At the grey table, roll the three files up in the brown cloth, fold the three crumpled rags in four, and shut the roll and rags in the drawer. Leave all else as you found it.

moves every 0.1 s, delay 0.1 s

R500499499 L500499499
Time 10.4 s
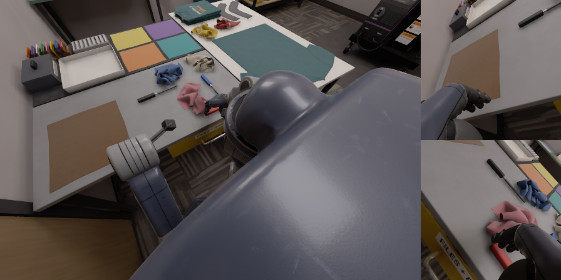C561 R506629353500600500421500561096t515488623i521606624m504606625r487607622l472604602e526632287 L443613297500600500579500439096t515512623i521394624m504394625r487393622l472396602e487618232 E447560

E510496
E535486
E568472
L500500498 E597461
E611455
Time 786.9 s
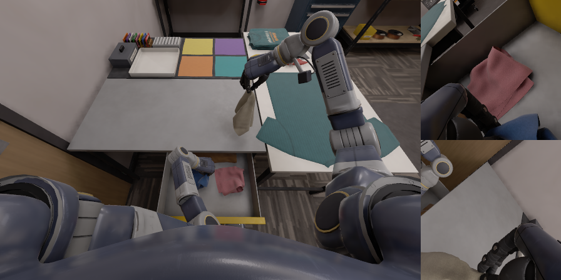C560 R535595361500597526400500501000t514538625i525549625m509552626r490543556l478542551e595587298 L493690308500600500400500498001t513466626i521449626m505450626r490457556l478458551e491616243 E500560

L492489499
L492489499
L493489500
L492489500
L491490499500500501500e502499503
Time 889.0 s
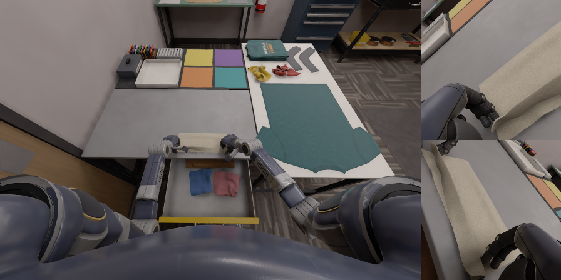C560 R521689344497600505442494581021t515529624i524565626m506565625r490540566l478539560e574628254 L449689345500600500496500400028t515475624i524432625m506432625r490460566l479461559e445632242 E500560

hold
R500498500 L501499500
R500497500
R499496501 L501498501
R499495502499500500500 L502498502500499500500
R499494503499499500500 L502498502
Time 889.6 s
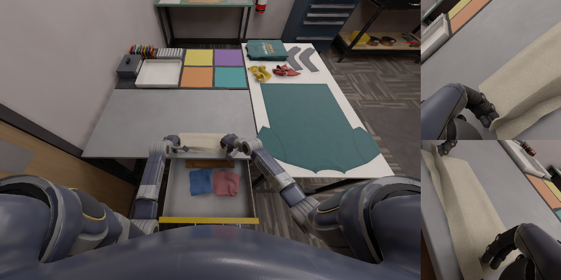C560 R521688345497600505442494581021t515529624i524565625m506565625r490540566l478539560e575628254 L450689346500600500496500400028t515475624i524432625m506432625r490460566l479461559e444632242 E500560

R499491503499498499500 L502498502500499500500
R498488503499496499500 L502498502
R497486504499494499500 L501498501
R497485504499493499500 L501498500501499500500
R497485504498493499500 L501498500
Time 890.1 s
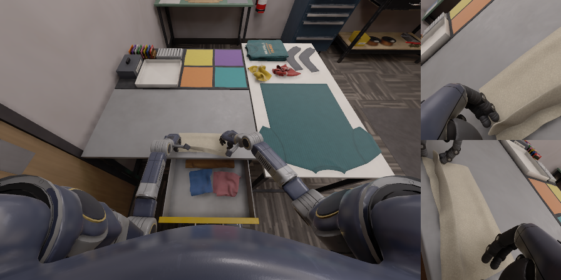C560 R520683347498600502437497577021t515529624i524565625m506565625r490540566l478539560e578625261 L451688347500600500498500400028t515475624i524432625m506432625r490460566l479461559e442632244 E500560

R498488503498494499500 L501499500500499500500
R498491502499496499500 L500499500
L500499500
hold
hold
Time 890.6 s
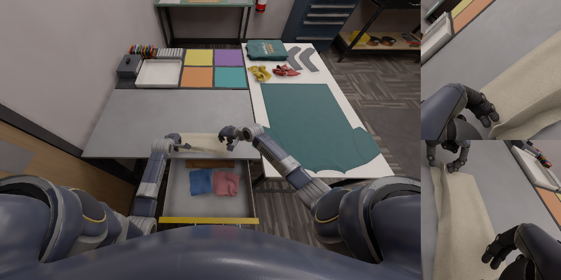C560 R519678349500600500430500571021t515529624i524565625m506565625r490540566l478539560e582622267 L451688348500600500499500400028t515475624i524432625m506432625r490460566l479461559e442632244 E500560

hold
hold
hold
L499500499
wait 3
Lt500496500i500505500m500505500
hold
Lt500496500i500505500m500505500
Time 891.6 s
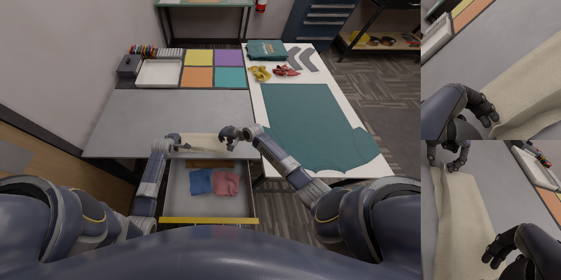C560 R519678349500600500430500571021t515529624i524565625m506565625r490540566l478539560e581622267 L451688348500600500499500400025t515474624i524433625m506433625r490460566l479461559e442632244 E500560

Lt500496500i500505500m500505500
Li500505500m500505500
Lt500497500i500506500m500505500
Lt500496500i500506500m500505500
Li500506500m500505500
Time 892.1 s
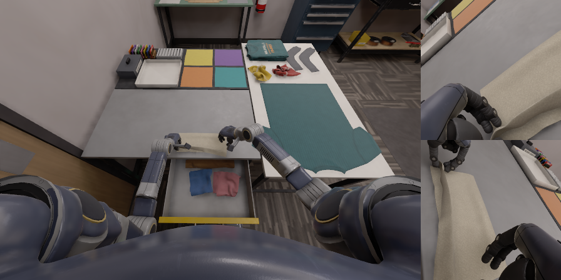C560 R519678349500600500430500571021t515529624i524565625m506565625r490540566l478539560e581622267 L451688348500600500499500400011t515468624i524442626m506442625r490460566l479461559e442632244 E500560

Lt500496500i500506500m500505500
Lt500496500i500506499m500505500
Lt500496500i500506498m500505500
Lt500494500m500506500
Lt500497499i499502500m500503499
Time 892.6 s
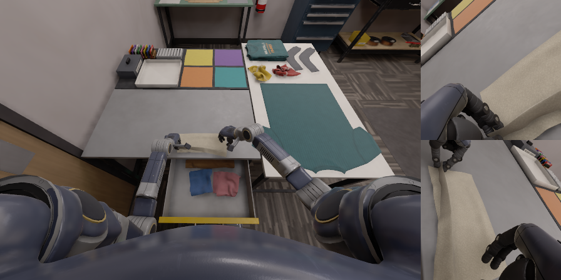C560 R519678349500600500430500571021t515529624i524565625m506565625r490540566l478539560e581622267 L451688348500600500499500400001t515465625i524450626m507448626r490460566l479461559e442632244 E500560

Lt500489496i498505498m499506496r500500499l500500499
Lt501481494i497509497m499509495r500500497l500500497
Lt502478492i496511496m499511494
Lr500500497l501500497
Lm497510495r500500497
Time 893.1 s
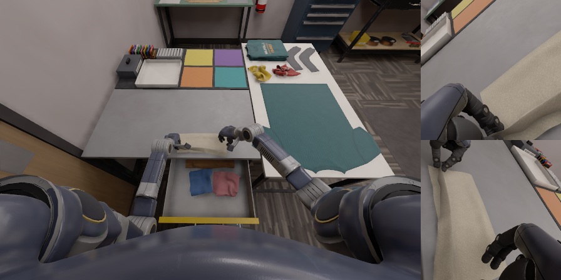C560 R519678349500600500430500571021t515529624i524565625m506565625r490540566l478539560e581622267 L451688348500600500499500400000t515465625i524450625m509450626r490460563l479461557e442632244 E500560

Lr500500497l501499498
Lr500500497l500500498
Lr500500497l500500498
Lr500499497l500500498
Ll500499498
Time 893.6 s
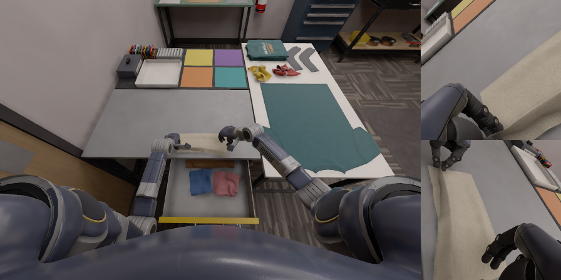C560 R519678349500600500430500571021t515529624i524565625m506565625r490540566l478539560e581622267 L451688348500600500499500400000t515465625i523451625m507450626r491460559l479460553e442632244 E500560

hold
Lr499499499l500499499
Ll500499499
Lr499498499
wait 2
L500498499498500500500
L500497499496500500500
L500495500495500500500
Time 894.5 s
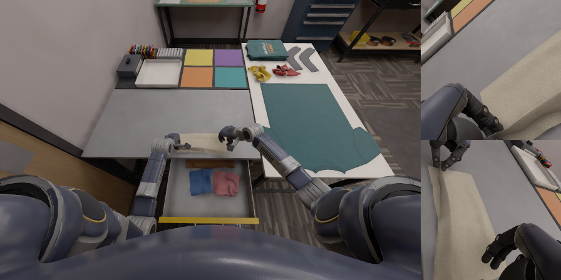C560 R519678349500600500430500571021t515529624i524565625m506565625r490540566l478539560e581622267 L451688348500600499499499400000t515465625i523451625m507450626r490457556l478458551e441632245 E500560

L500495500493500500500
L500494500492500500500e479497519
L500494499491500500500
L499495498491500500500
L500496498491500500500
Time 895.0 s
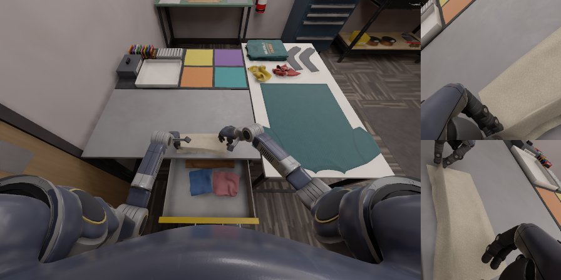C560 R519678349500600500430500571021t515529624i524565625m506565625r490540566l478539560e582622267 L451685347500599485500485401000t515465625i523451625m506450626r490457556l478458551e433631253 E500560

L500497498491500500500
L500497497490500500500
L499498497490500500500
L499498498491500500500
L500498498492500499500
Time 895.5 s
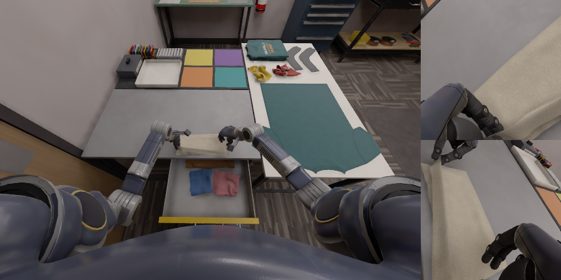C560 R519678349500600500430500571021t515529624i524565625m506565625r490540566l478539560e582622267 L451683346499595468500468405000t515465625i523451625m506450626r490457556l478458551e427628263 E500560

L500498498494500499500
hold
hold
hold
hold
R500499499 L500499499497500500500
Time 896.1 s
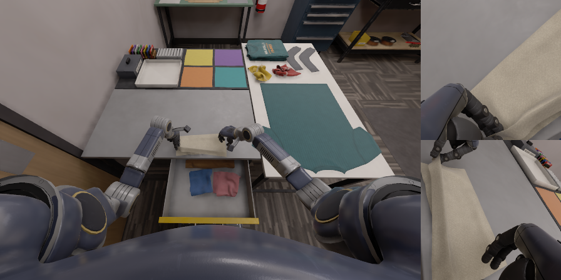C560 R519678349500600500430500571021t515529624i524565625m506565625r490540566l478539560e582622267 L451683345500591459499459409000t515465625i523451625m506450626r490457556l478458551e425627268 E500560

L500499500495500500500
L500499501494500500500
L500498501494500500500
L500498500494500500500
L501498500495500500500
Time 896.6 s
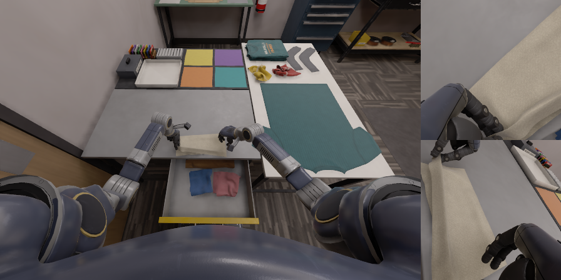C560 R519678349500600500430500571021t515529624i524565625m506565625r490540566l478539560e582622267 L451682345500587451499451413000t515465625i523451625m506450626r490457556l478458551e424624273 E500560

L501498500497500500500
hold
hold
Lt502480493i499507497m499507495l500500501
Lt501493496i501496500m500496498r500501502l501502502
